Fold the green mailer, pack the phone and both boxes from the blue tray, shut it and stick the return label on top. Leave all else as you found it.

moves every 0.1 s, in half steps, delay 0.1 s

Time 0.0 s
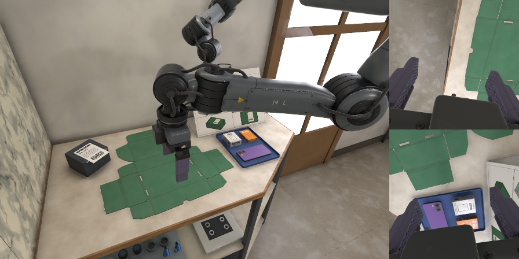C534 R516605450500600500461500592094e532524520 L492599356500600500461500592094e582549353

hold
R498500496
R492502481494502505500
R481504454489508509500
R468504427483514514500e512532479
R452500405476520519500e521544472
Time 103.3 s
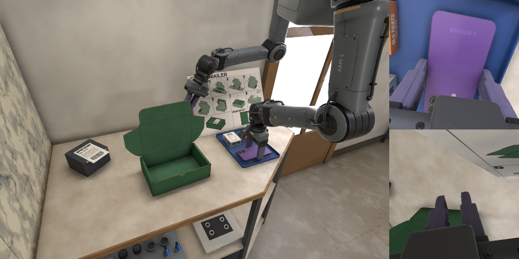C534 R496625479460590481584544531021e598567526 L573659446507600503539500408071e593567364

L483426496
L462422488500498500500
L436442481
L413466475
L405476474498498500500
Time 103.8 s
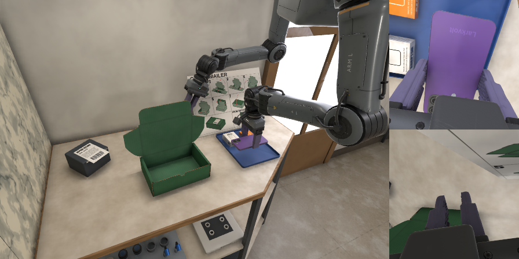C534 R496625478460590481584544531021e598567526 L560642441507600503540501408071e597566362

L404480472
L402482468
L402486466500498500500
L404492466
L404498464500498502500
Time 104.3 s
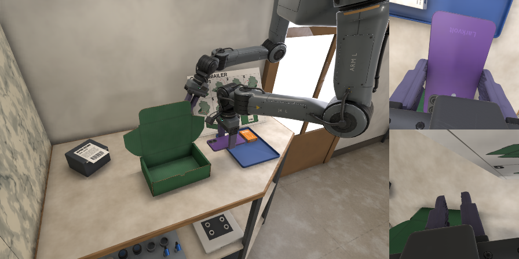C534 R496625479460590481584544531021e598567526 L533638433507600503541500409071e598568375

L403502460
L405502460500498500500
L405504460
L405504460498498502500
L403504460498498502500
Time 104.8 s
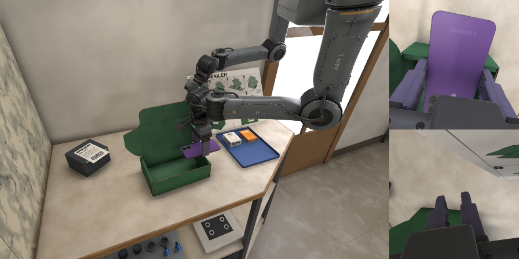C534 R496625479460590481584544531021e598567526 L507640421507600503543500410071e584570385

L405504460500498500500
L416502465500498500500
L433500471e448496506
L462500482e474496503
hold
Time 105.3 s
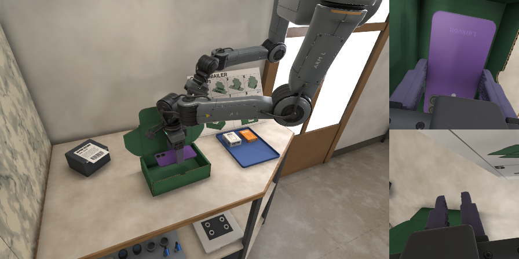C534 R496625478460590481584544531021e598567526 L487640413507600503544500410071e568569388

L500500500
hold
L500504500500498500500
L502530500
L502556502
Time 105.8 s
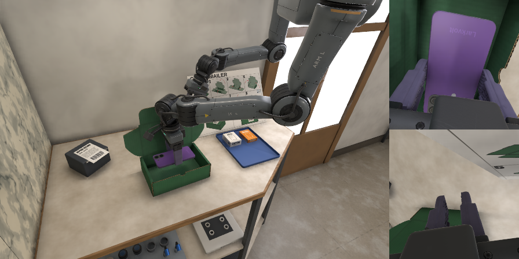C534 R496625479460590481584544531021e598567526 L487644413507600503544500410071e567569387

L500564502
L500560500
L500550498
L500538500
L500524500
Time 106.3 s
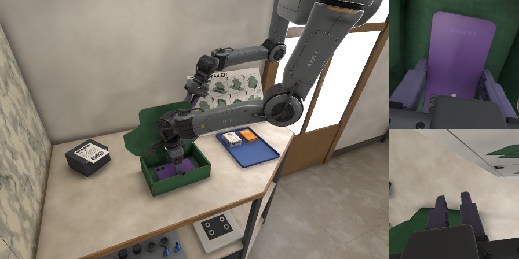C534 R496625478460590481584544531021e598567526 L487659413507600503544500410071e561568385

L500516500500500502510
L500510500
L500504500
hold
L500500500500500500500
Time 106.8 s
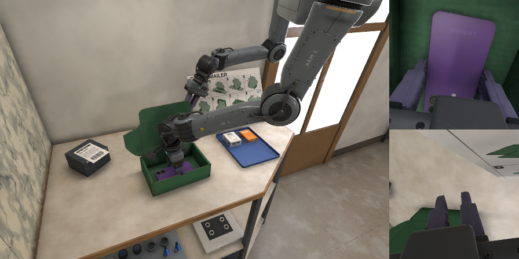C534 R496625478460590481584544531021e598567526 L487661413506600503544500410081e561568385

hold
hold
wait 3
L502466502
L509430505500500500510
L517414508
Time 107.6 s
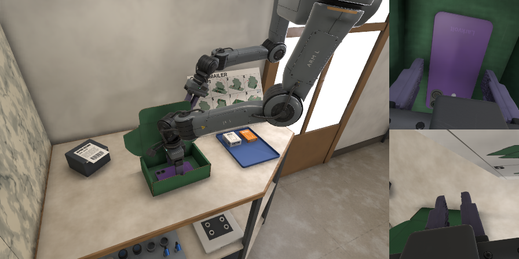C534 R496625478460590481584544531021e598567526 L488654413506600503544501410081e565569385

L525414511502502498500
L549432521504502498500
L574458532506502497500
L591480541510502497500
L593494542510502497500
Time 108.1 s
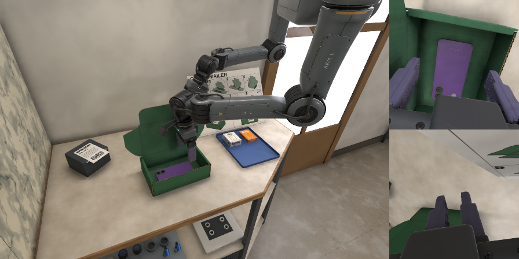C534 R496625478461590481584544531021e598567526 L503638420507599508543505410091e583570389

L593498542510502497500
L593498540510502497500
L593498542510502495500
L589500545510502495500
L582504556506502495500
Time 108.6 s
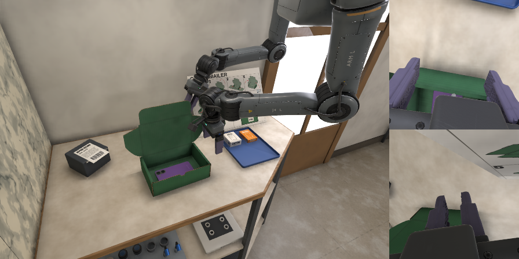C534 R496625478461590481584544531021e598567526 L528638432510598517542511410091e604567389

L573510565501502494500
L558516574499502492500
L549520583497502490500
L543522586495502488500
L541522584493502489500e463508534
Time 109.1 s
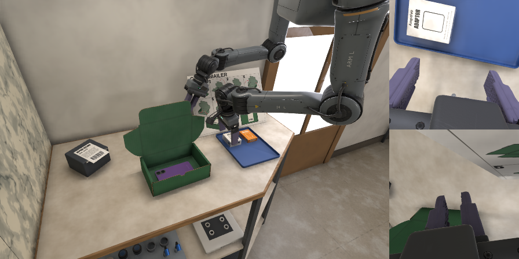C534 R496625478460590481584544531021e598567526 L545642453518597515541506409091e600568388

L536518577493502491500e468504540
L531516563495502492500
L516508535498502496500
L503502510
hold
